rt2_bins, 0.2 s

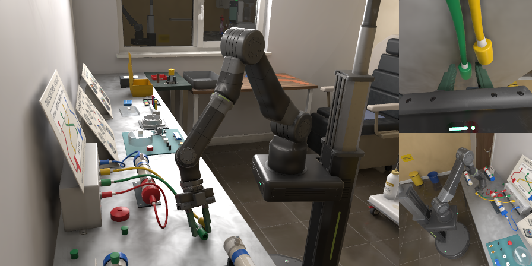R 419 357 18, -19 47 -86, -92 -39 0, 36. Base. Camera 489 1223 663, -6 -93 -36, -100 5 3

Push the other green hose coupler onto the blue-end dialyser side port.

0 128 128 128 128 129 128 255 128 128 128
